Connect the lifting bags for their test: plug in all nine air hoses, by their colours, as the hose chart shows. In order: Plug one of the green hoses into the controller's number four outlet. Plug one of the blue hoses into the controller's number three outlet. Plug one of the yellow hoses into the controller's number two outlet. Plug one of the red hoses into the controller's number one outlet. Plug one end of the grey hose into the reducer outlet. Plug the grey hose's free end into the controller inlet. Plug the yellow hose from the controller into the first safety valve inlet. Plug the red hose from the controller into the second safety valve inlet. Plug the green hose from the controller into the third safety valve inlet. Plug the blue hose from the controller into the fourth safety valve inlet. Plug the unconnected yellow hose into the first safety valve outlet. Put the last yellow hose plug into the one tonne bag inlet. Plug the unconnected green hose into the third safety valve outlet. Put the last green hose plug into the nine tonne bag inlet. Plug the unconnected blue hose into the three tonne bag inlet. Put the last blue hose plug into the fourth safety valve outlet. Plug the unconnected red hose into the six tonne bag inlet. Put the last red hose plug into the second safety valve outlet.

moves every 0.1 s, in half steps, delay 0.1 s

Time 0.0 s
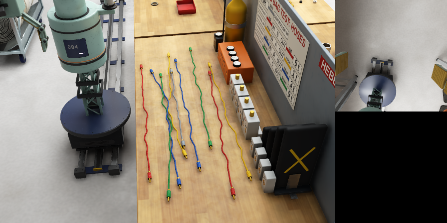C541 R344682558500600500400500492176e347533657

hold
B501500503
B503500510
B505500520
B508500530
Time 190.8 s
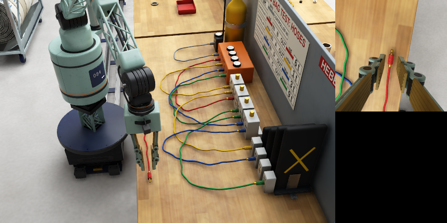C541 R466754474502599486400500490029e418615579

R499518504
R499538509
R499546509500502500500
R499542509
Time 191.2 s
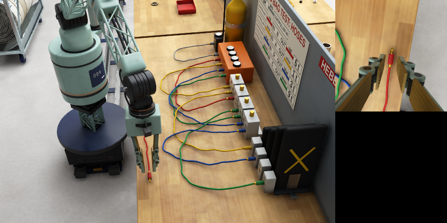C541 R466760475501599486400500490029e419616578

R499538504
R500532500
R500518500
R500510500
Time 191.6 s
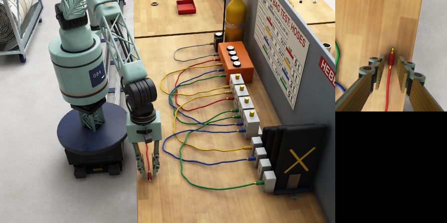C541 R466767476501599486400500491029e420620577

hold
hold
R500500500500500500472
hold
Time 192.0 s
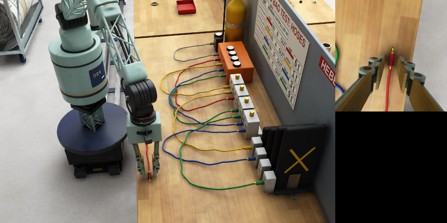C541 R466768476501599486400500491029e420620576

hold
hold
hold
hold
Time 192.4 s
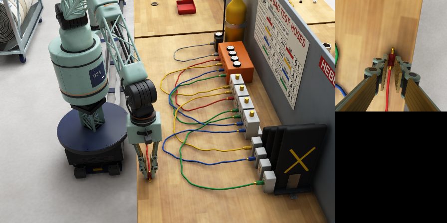C541 R466768476501599486400500491014e420620576

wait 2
R500478500498496501500
R502456501498492501500
R517438501497484503500
R537440499495474506500
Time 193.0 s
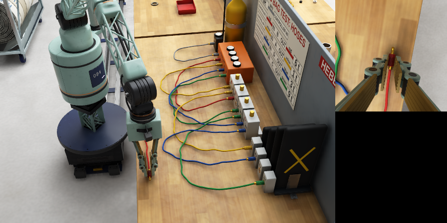C541 R466763476501599485401500488014e419617578

R560454496492468509500
R575472494490466509500
R584492495490464507500
R584500495490462507500
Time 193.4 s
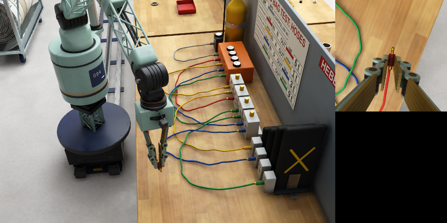C541 R478753475500598481406494466014e425616582

R584502495489462505500
R584504495489464505500
R584502495489464503500
R585504497490462503500
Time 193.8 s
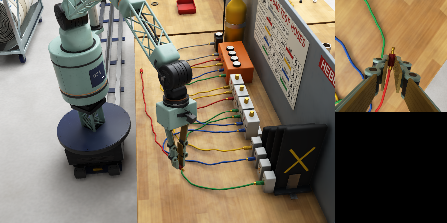C541 R496753474500597475420485442014e436622584

R584500495491462505500
R584502495489462505500
R584504495489464503500
R584502495489464503500
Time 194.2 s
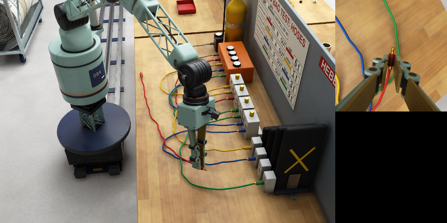C541 R517754473503595470444477421014e447632586

R584504495489464503500
R584506495489462503500
R585508497489462503500
R583512498489464503500
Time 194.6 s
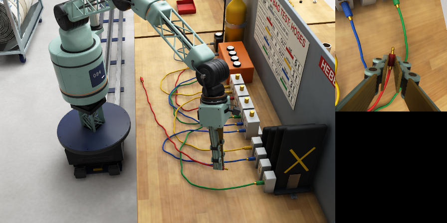C541 R533754472507594465466470411014e454638586

R581518498489464503500
R573520501489464503500
R557520501490466503500
R540516502492472502500
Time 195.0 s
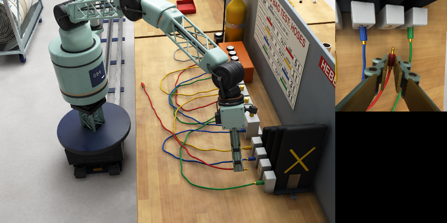C541 R550758472512592462493463407014e462650587

R523510501496482499500
R510508499498490499500
R502502499
hold
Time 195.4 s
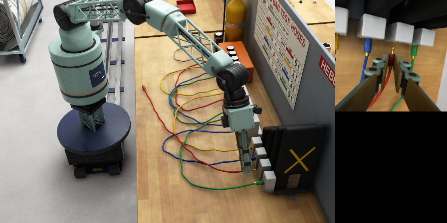C541 R557761472516591461507459409014e464653588

hold
hold
R508500500
R517500501
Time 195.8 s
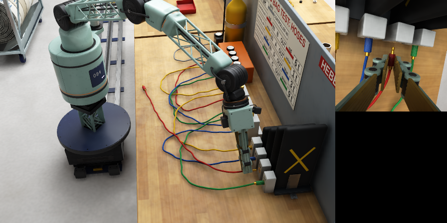C541 R557761473517591461507460409014e464652587

R522502504
R521500502
R521498502
R525502505499498498500
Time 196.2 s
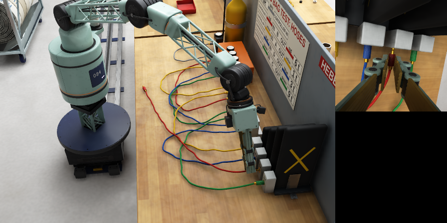C541 R560760473516591461507459409014e466657588

R526502504
R525502505
R522502504
hold
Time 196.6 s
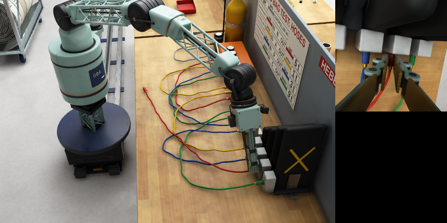C541 R563760473515591461507460409014e468661588

R505502503
R499502502
R497500503
R497500505
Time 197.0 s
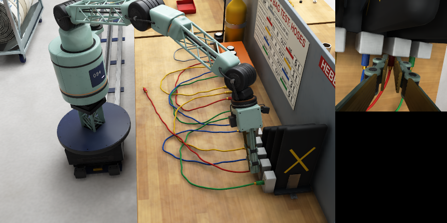C541 R563761473517590460507459409013e468659588

R497500505
hold
hold
R497500505501498502514
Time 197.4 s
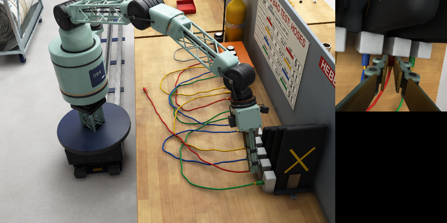C541 R563760473517590460507459409013e467658588

hold
hold
hold
hold
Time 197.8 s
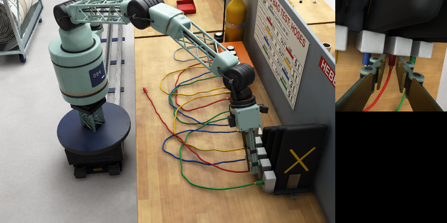C541 R563760473517590460508459409028e467658588

R500502500
R495492504
R486474510
R474456525502494501500
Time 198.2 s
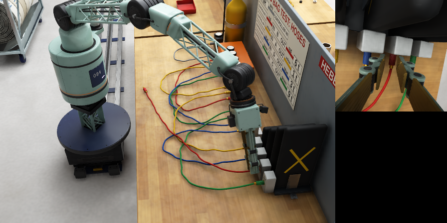C541 R562760473517590461508459409028e467657588

R460450541503482503500
R447458558506474506500
R437472574507472508500
R434490579509472508500
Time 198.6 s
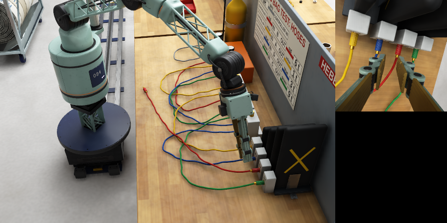C541 R554751482520591463519459411028e460636593

R433496581509472510500
R433500581509470510500
R435504582509470510500
R433506581512472511500
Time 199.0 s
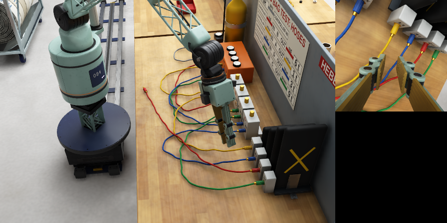C541 R540749500523592469540462416028e450615601

R435506582512472511500
R437504582510472512500
R437502582510470512500
R435506582512470511500
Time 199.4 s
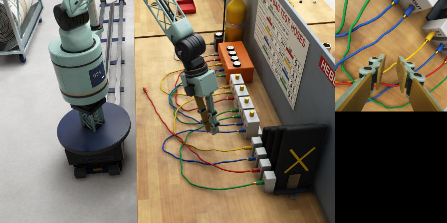C541 R526750518523594477559467426028e441602608

R435506581511470509500
R437504580509470510500
R437504582510472512500
R435504582510472512500
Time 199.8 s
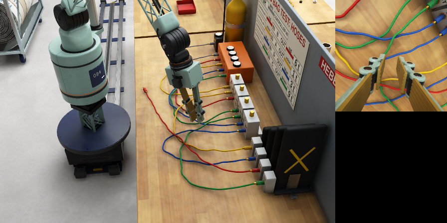C541 R512751536522596485576473440028e434592614

R435506582510470512500
R435504581509470510500
R437506580509470510500
R435504581509470510500
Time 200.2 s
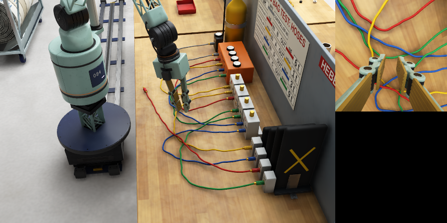C541 R498752554519598493588480458028e427584621

R437504582510470512500
R437504582510472512500
R437504582509472510500
R435504582509470510500
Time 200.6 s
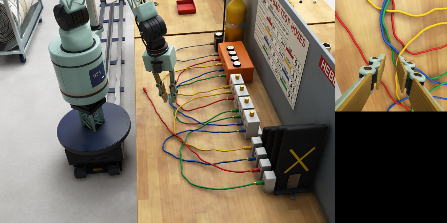C541 R484753572514599500596486477028e422577628

R435504582507470510500
R437506580508470512500
R437504582510470512500
R440504577509470510500
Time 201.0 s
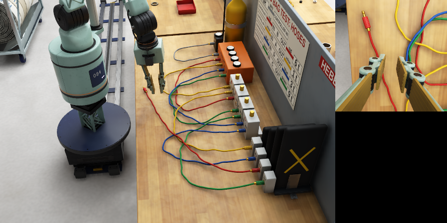C541 R470753591509600505600492499028e417572635

R444504571507470510500
R455502558507472510500
R467502543507472510500
R479502527507474510500
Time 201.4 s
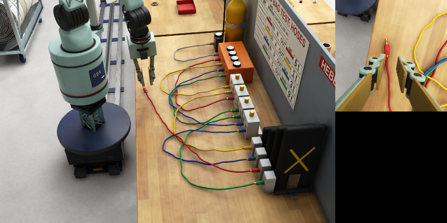C541 R458754606502600509598496520028e415568641

R488502516507482508500
R495502506506490505500
hold
hold
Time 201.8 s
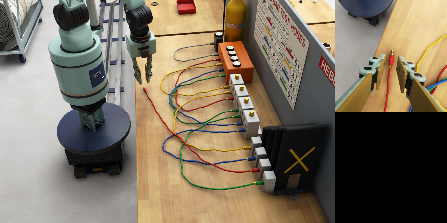C541 R454754611496599512594500534028e416568641

R500500500
hold
R501510498
R503528491
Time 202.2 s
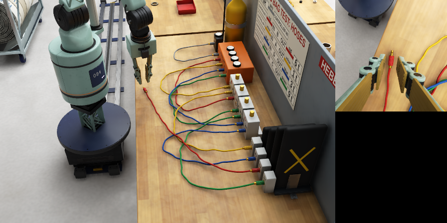C541 R455754611495599513594500534028e416568641

R505542488
R503544491500498500500
R503538497
R502532499
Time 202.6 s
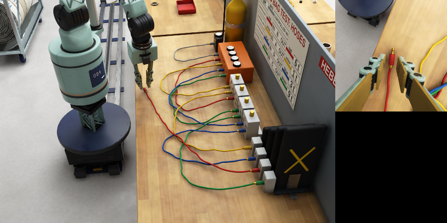C541 R455762609495599514594500535028e421573635

R500524500
R500516500
R500508500
hold
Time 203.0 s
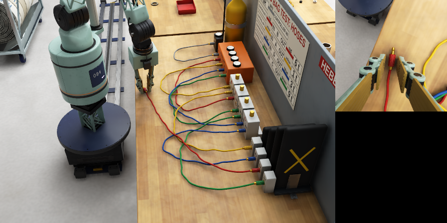C541 R455768609495599514594500535028e425577631

hold
R500500500498500501472
hold
R500500500500500500500
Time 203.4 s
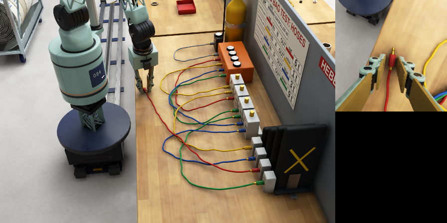C541 R455768609495599513594500535028e425577632

hold
hold
hold
hold
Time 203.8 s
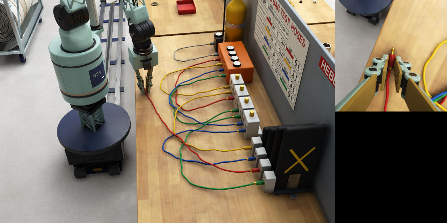C541 R455768609495599513594500535014e425577632

hold
R500478500500504500500
R502456499500508500500
R513440494500518500500
R531442484500528500500
